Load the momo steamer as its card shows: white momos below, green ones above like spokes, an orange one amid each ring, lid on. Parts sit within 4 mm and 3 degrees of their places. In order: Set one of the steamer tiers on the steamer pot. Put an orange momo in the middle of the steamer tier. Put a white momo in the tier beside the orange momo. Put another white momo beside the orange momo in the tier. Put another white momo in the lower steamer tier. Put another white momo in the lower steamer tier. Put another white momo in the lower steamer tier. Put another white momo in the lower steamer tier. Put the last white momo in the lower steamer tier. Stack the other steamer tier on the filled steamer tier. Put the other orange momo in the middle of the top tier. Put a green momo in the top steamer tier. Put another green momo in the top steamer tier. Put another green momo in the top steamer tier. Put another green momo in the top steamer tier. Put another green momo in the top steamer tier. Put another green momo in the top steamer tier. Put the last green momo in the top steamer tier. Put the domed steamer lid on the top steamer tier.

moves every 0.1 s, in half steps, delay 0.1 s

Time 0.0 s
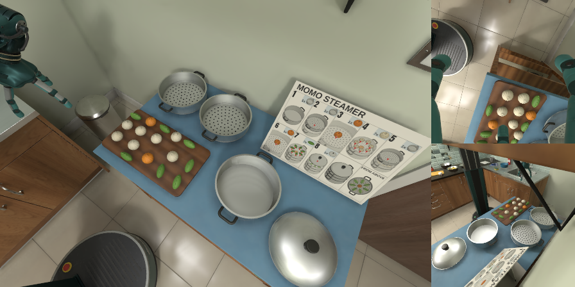C561 R357631364500600500570500572148t500416653i573542653m427542653e365553314

hold
B504500495
B516500482
R504500501 B531499465
B544498449
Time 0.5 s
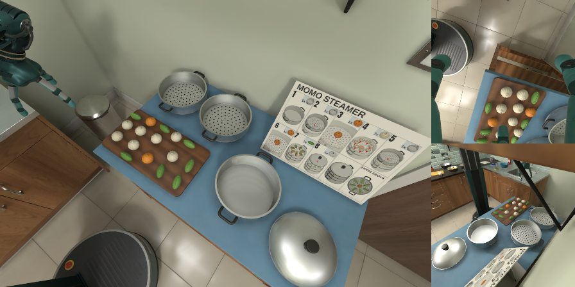C561 R363630365501600501572499570148t500416653i573542653m427542653e369553315

R516506509 B554497439
B560496433
B560496433
R500498494 B555497439
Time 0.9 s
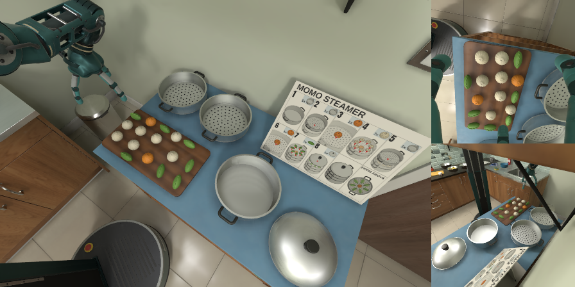C561 R409631376500600500583500555148t500416653i573542653m427542653e401553323

B546498450
B533499463
R491498498 B518499479
hold
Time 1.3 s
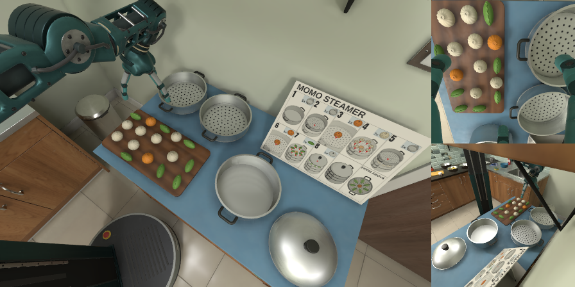C561 R444631377499600500590501544148t500416653i573542653m427542653e432553327

R487496500
hold
hold
hold
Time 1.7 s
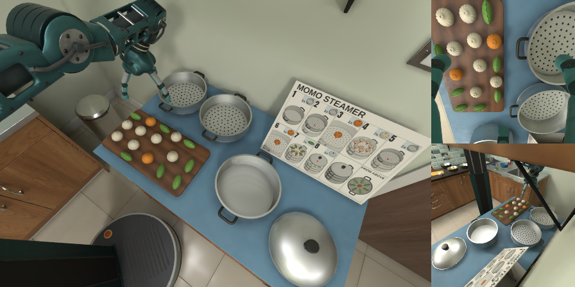C561 R442631377500600500590500544148t500416653i573542653m427542653e434554327

hold
hold
hold
R497498500
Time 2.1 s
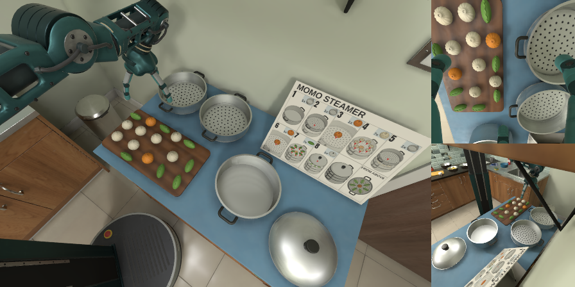C561 R444631377500600500590500544148t500416653i573542653m427542653e434554327

R502502507504502498500t500506500i495497500m505497500
R510506516507506498500t500512500i490494500m510494500
R526510522511516496500t500511500i490494500m510494500
R540518521514528496500t500509500i491495500m509495500
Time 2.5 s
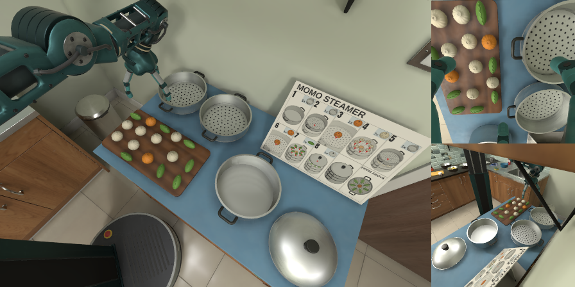C561 R445632379501600503591498541134t500425653i565538653m435538653e434554327

R561522515515542497500t500506500i491495500m509495500
R576528506516552500500t500505500i491495500m509495500
R571526499512546502500t500505500i491495500m509495500
R538514498506526502500t500507500i491495500m509495500
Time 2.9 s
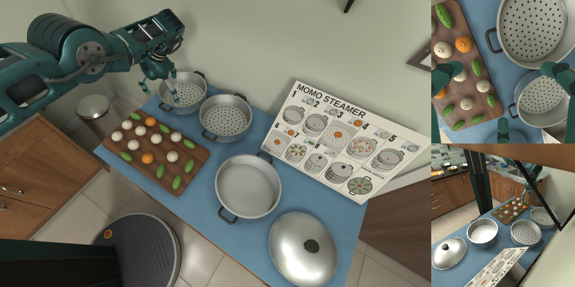C561 R458637382505599512599494510112t500433653i555532653m445532653e441556323

R510504501t500508500i490495500m510495500
Rt500508500i490494500m510494500
Rt500508500i490494500m510494500
Rt500508500i490494500m510494500
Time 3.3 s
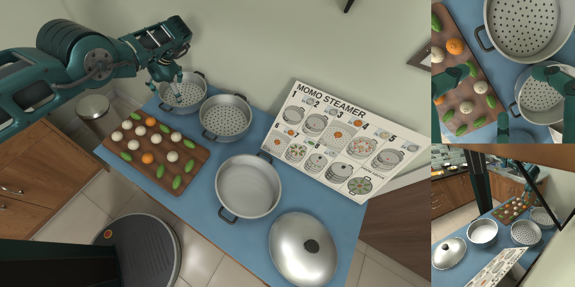C561 R460638382505599513600494503089t500442653i544525653m456525653e443557321

Rt500508500i490494500m510494500
Rt500508500i489494500m511494500
Rt500511500i489494500m511494500
Rt500512500i489493500m511493500
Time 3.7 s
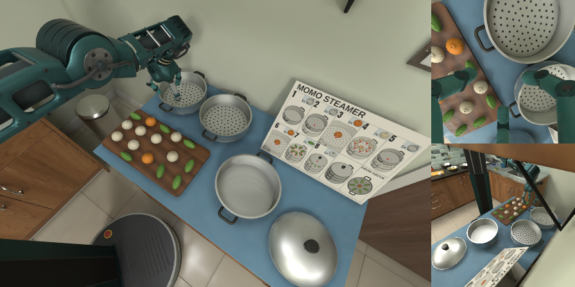C561 R461638382505599513600494503064t500452653i532518653m468518653e443557321

Rt500513500i495497500m505497500
Rt500513499i495497499m505497499
Rt500510499i498499499m502499499
Rt500506498i489494496m511494496
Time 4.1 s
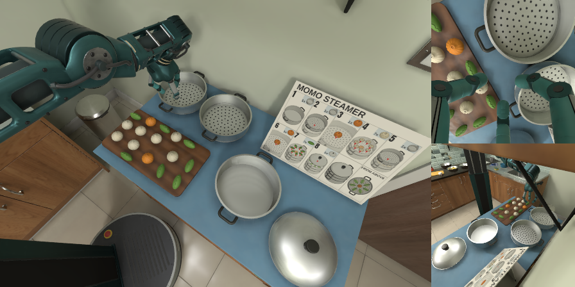C561 R460638382505599513600494503040t500468653i523514653m477514653e443557321

Rt500501500i499500500m501500500
Rt500502500i500500501m500500501
Rt500510497i490494495m510494495
R504502501500502497500t500501501i502501501m498501501
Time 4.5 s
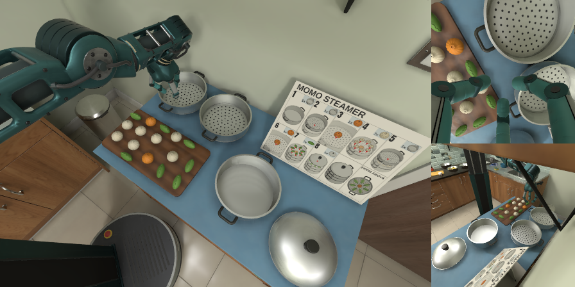C561 R460638382505599513600494503033t500473652i520512652m480512652e443557321

R509508505500510497500t500500501
R514516509501520496500
R521522512501528496500
R526526516504536495500
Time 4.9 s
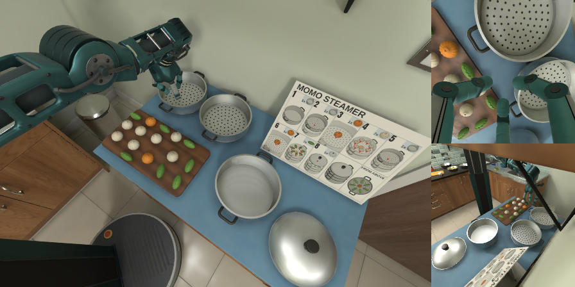C561 R463640383509599513599492494033t500475652i521512652m479512652e443559321

R528532516504546495500e494554485
R527532518507552495500e493560484
R524534515510558501500
R520530514513562503500
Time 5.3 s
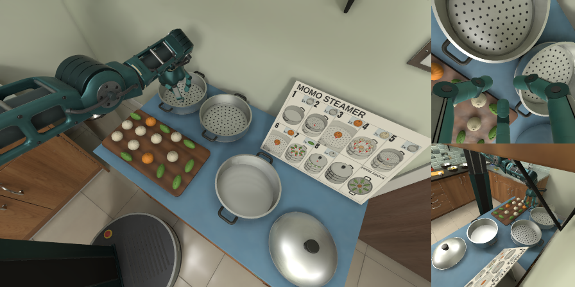C561 R468646386516598512591490460033t500475652i522512653m478512653e442571318

R514528512516564509500
R507522511518564513500
R499516507523564516500
R493508505525560521500
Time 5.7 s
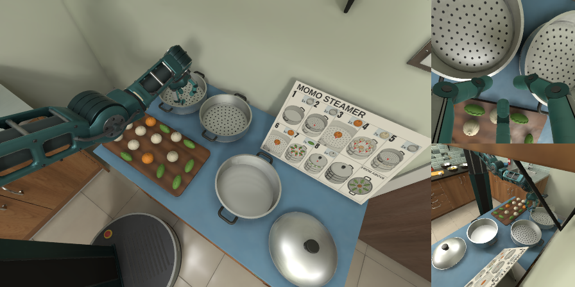C561 R471651389515598515564503423033t500475652i522512653m478512653e439586312

R487504500525556523500
R484496500526550525500
R481492497526542525500
R483486499523534522500
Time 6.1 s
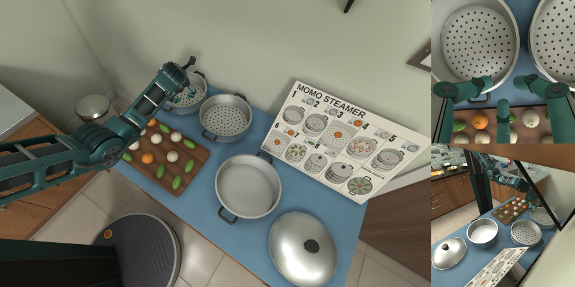C561 R468651389506595529527527408034t500475652i522512653m478512653e434601302

R484484497519528521500
R487486497517522517500
R491490498513516513500
R494494500
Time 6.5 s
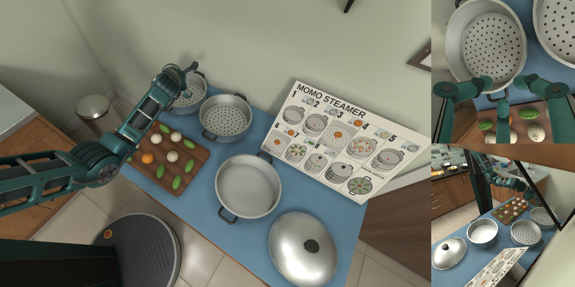C561 R464648389500591541505541409034t500475652i522512653m478512653e430609295

R497498500503502503500
hold
hold
hold
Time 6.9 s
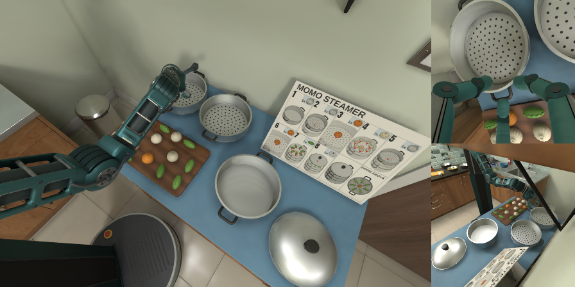C561 R464648389499590543502543410034t500475652i522512653m478512653e429610293

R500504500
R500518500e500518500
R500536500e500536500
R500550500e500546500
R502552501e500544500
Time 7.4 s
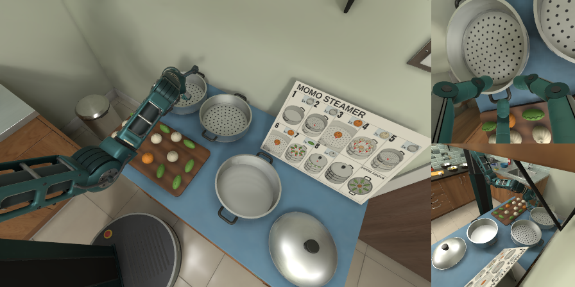C561 R464652389499590543502543410034t500475652i522512653m478512653e429614293

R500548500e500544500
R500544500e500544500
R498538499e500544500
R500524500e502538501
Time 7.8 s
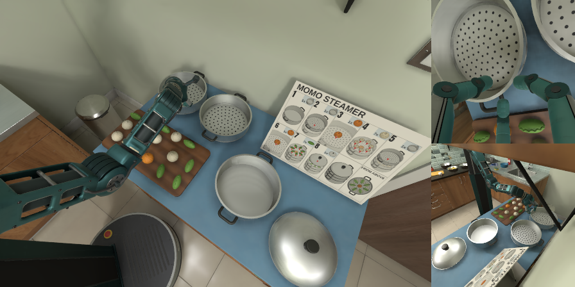C561 R464662389499590543502543410034t500475652i522512653m478512653e429623293

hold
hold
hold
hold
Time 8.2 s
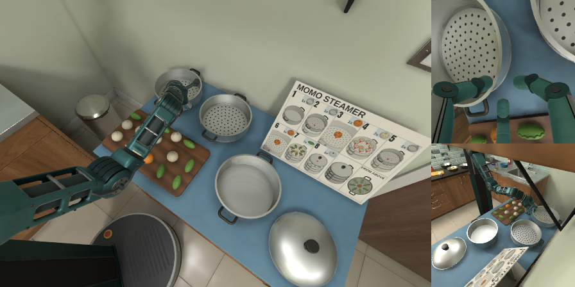C561 R464665389499590543502543410034t500475652i522512653m478512653e429628294

hold
R488500508
R477498518498500499500
R471498522
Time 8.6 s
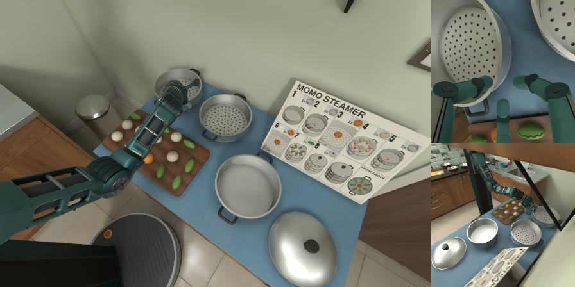C561 R463665390499590543502543410034t500475652i522512653m478512653e429628294

R474500522500502500500
R483500514500502500500
hold
hold
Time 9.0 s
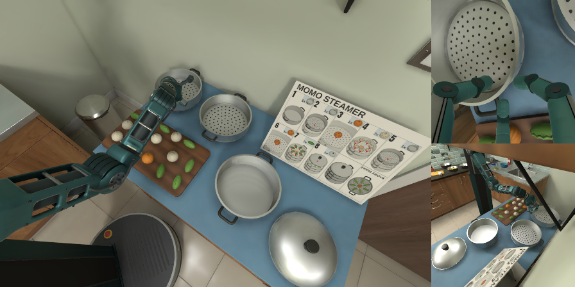C561 R458665394499590543502543410034t500475652i522512653m478512653e426627296

hold
R501514498
R501530498
R501548498
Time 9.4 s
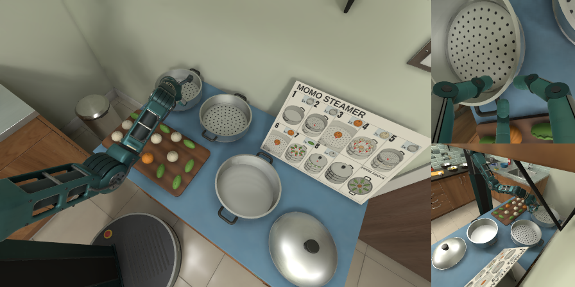C561 R458666394500590543502543410034t500475652i522512653m478512653e426627296

R503554500
R501546498
R501528498
R498514499
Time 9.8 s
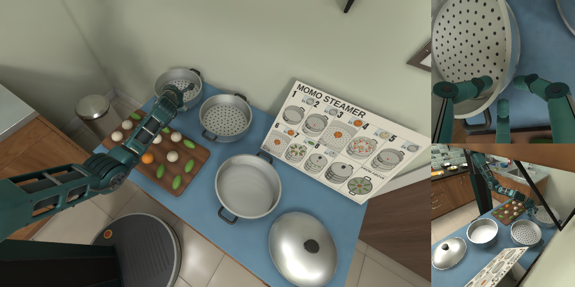C561 R458676394500590543502543410034t500475652i522512653m478512653e426627296

hold
hold
R500500500
Rt500502500i497498500m503498500
Rt500505500i495497500m505497500
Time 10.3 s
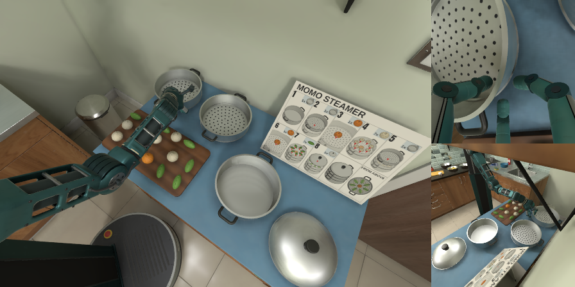C561 R458678394500590543502543410033t500475652i522512653m478512653e426628296

hold
Rt500505500i495497500m505497500
Rt500505500i495497500m505497500
Ri495497500m505497500
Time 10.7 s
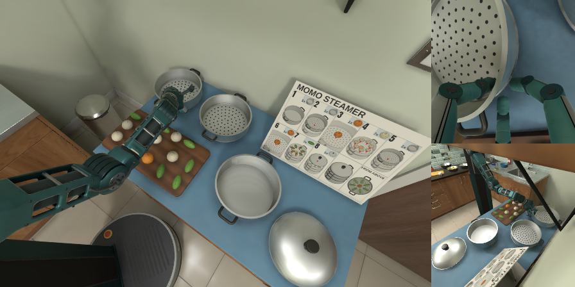C561 R458677394500590543502543410021t500480652i516509653m484509653e426628296

Rt500505500i495497499m505497499
Rt500505500i495497499m505497499
Ri495497500m505497500
Rt500499500
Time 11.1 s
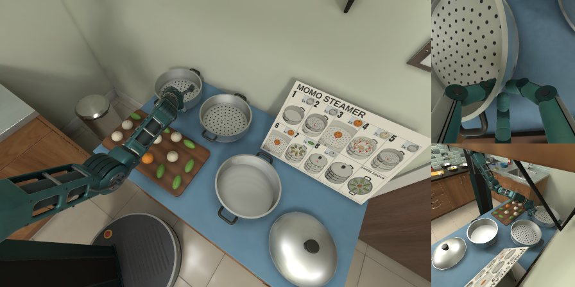C561 R458677394500590543502543410009t500485653i510506652m490506652e426628296

Ri496498500m504498500
Ri495497500m500500499
Rt500514494i486492490m515492490
Rt500525486i473484477m527484477
Rt500533478i465480463m535480466
Ri466480465
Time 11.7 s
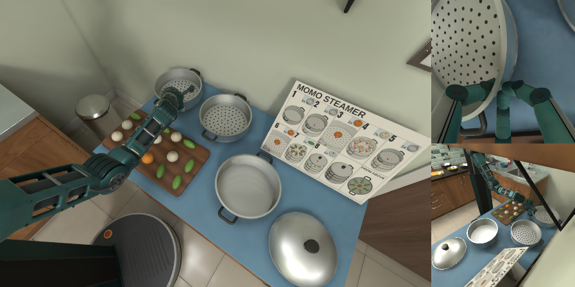C561 R458678393500591542502542409002t500486652i506503652m494503651e426628296

hold
hold
hold
hold
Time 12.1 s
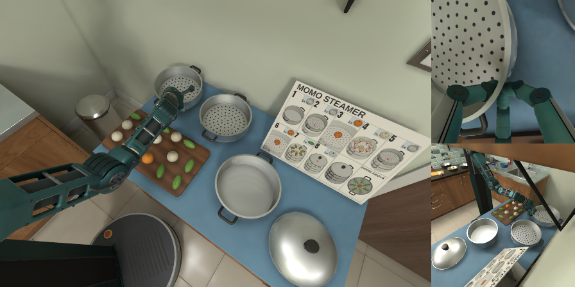C561 R458678394500591542502542409000t500487652i505503651m495503650e426627296

hold
R500496500
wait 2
R500480500
R500464500
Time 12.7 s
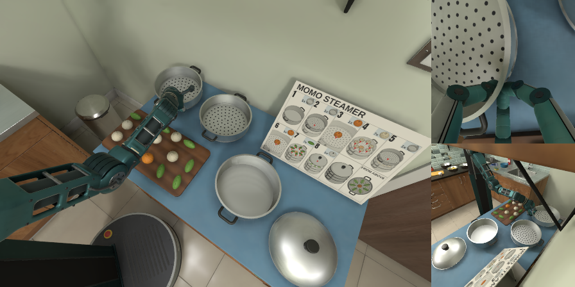C561 R458677394499591542502542409000t500487652i505503651m495503650e426627296

R500450500
R500446497
R501462498t500530479
R500484500504500501500
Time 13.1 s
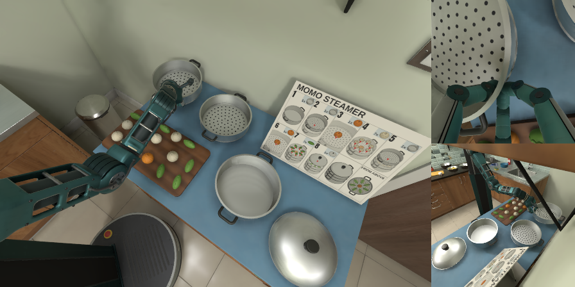C561 R458668394500591542502542409000t500487652i505503651m495503650e426627296

hold
hold
R503490497
R504480493
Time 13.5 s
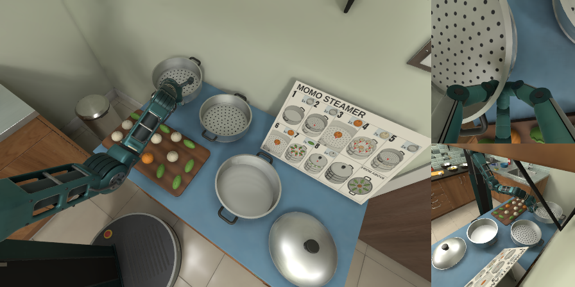C561 R458667394499590543501543410000t500488652i505503651m495503650e426627296

R511464478
R521452460
R535444440500498500500i467481466
R543446424
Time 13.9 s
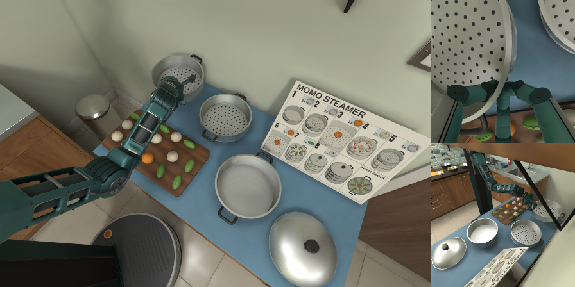C561 R461659388499590543502543410000t500488652i505503651m495503650e427629294

R548458415500500500500
R551472412499500502500
R552486410497500500500
R552492410
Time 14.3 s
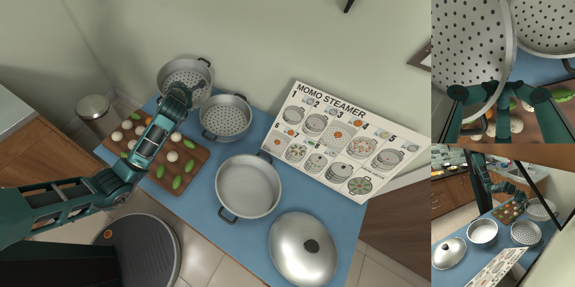C561 R472652371499591541502541409000t500487652i505503651m495503650e431631286

R550498409498500499500
R553496409
R552496407499498502500
R552496410499498502500
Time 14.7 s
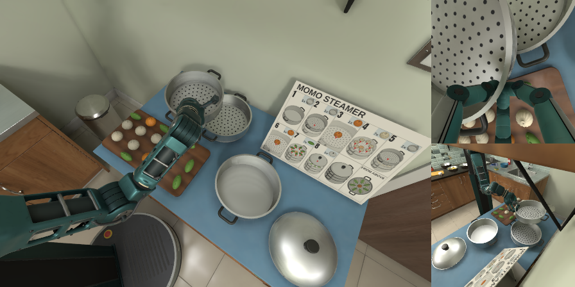C561 R482651352500592539502539408000t500488652i505503651m495503650e435633278

R552496410497500500500
R551496412
R551494412498500499500
R552496410
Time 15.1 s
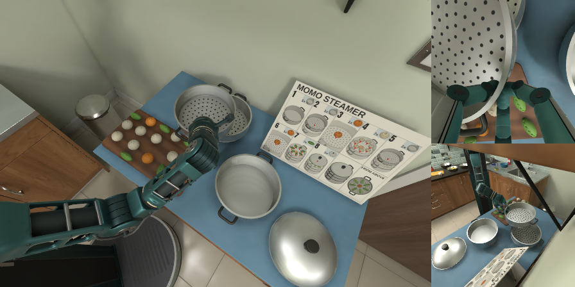C561 R493651333500593537502537407000t500488652i505503651m495503650e440633270

R552496410497500500500
R552496410
R551494412
R551496412500500500500
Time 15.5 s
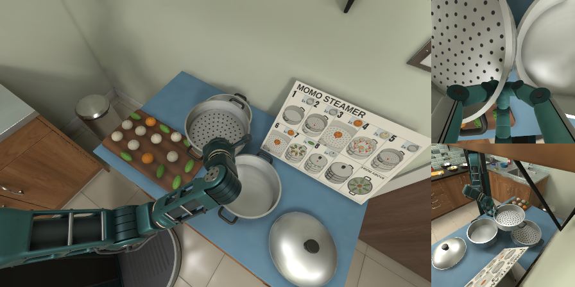C561 R504650315500594535502535406000t500488652i505503651m495503650e447631263

R551496412498500499500
R551496412498498499500
R551494412497498500500
R551494412
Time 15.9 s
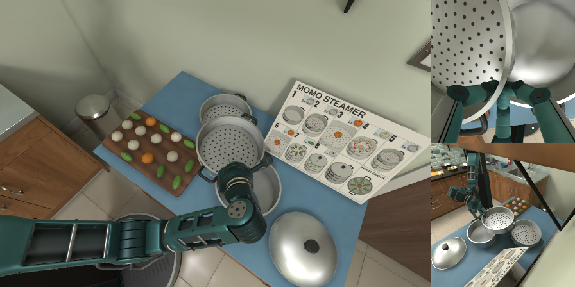C561 R515650296500594534503534406000t500488652i505503651m495503650e454627255

R551496412498500499500
R548498415
R540508427498502499500
R530518442
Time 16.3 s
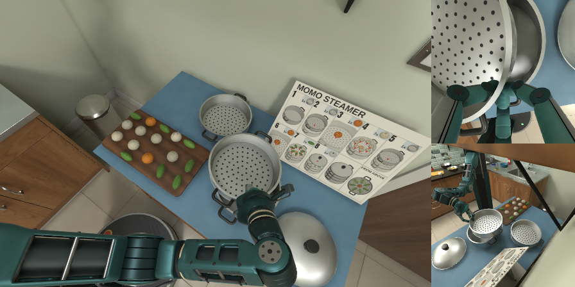C561 R525650278500595532503532405000t500488652i505503651m495503650e462620247

R520520464500500500500
R510516482
R504508495
hold
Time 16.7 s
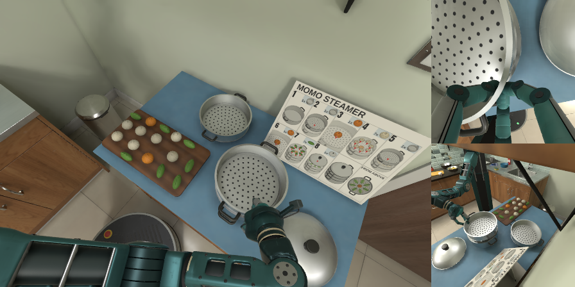C561 R529654271500595531503531405000t500488652i505503651m495503650e465616243

hold
hold
R497504500501502498500
R499512502
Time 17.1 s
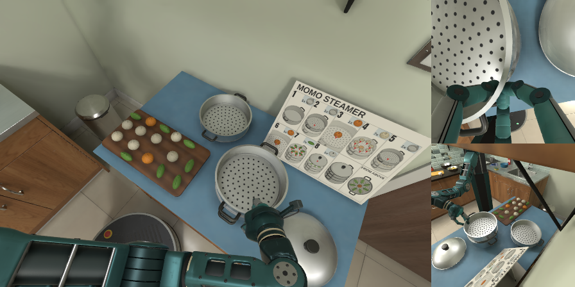C561 R529654271500595531503531405000t500488652i505503651m495503650e465616243

R499516502
R500516500
R498512499
R498506499
